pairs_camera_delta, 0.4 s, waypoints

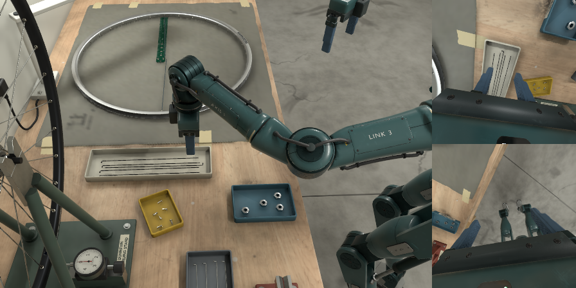R 320 -276 992, 0 68 73, 68 -53 51, 110. L -63 -5 952, -1 69 73, 4 73 -69, 46. Camera 796, 0 -68 -73

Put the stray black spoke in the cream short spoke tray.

L: position x=+59 y=-16 z=-41 rotation rx=+0.0 ry=+0.4 rz=-0.3 grip=+58
